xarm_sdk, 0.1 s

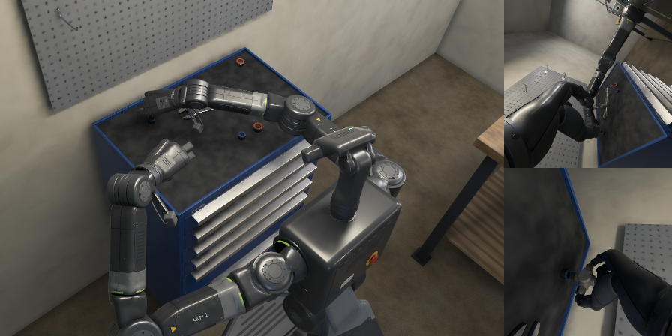R 737 54 66, 69 -23 -68, 30 96 -2, 42, tips 16 12 124, 16 92 126, 6 45 62, -10 43 56, -22 41 51. L 369 240 275, 48 -37 -79, 4 92 -40, 52, tips 15 -14 124, 24 -80 125, 6 -81 125, -10 -40 67, -22 -39 60. Base. Camera -267 703 1248, 41 -48 -78, -68 -73 10
right.set_servo_cartesian([736.8, 53.8, 65.9, -178.4, 47.0, 164.0])
right.set_gripper_position(367)
right.move_thumb(16.3, 11.8, 124.3)
right.move_index(15.5, 92.1, 126.2)
right.move_middle(6.0, 44.6, 62.5)
right.move_ring(-10.0, 43.2, 55.9)
right.move_little(-21.7, 41.4, 51.4)
left.set_servo_cartesian([369.1, 240.3, 274.8, -153.3, 27.1, -169.3])
left.set_gripper_position(457)
left.move_thumb(14.8, -13.7, 124.3)
left.move_index(23.9, -80.0, 125.4)
left.move_middle(6.0, -80.5, 124.8)
left.move_ring(-9.9, -40.2, 66.6)
left.move_little(-21.5, -39.0, 60.0)
base.move(0.0, 0.0, 0.0)

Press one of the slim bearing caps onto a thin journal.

right.set_servo_cartesian([735.5, 54.7, 60.6, -178.3, 46.5, 164.0])
right.set_gripper_position(234)
right.move_thumb(15.7, 30.7, 121.5)
right.move_index(16.0, 73.4, 126.4)
right.move_middle(6.0, 44.6, 62.4)
right.move_ring(-10.1, 43.5, 55.6)
right.move_little(-21.3, 41.4, 51.4)
left.set_servo_cartesian([368.9, 240.4, 274.7, -153.3, 27.1, -169.3])
left.set_gripper_position(460)
left.move_thumb(15.0, -13.4, 124.2)
left.move_index(23.8, -80.2, 125.2)
left.move_middle(5.9, -80.6, 124.8)
left.move_little(-20.9, -39.0, 59.8)
base.move(0.1, -0.2, 0.0)
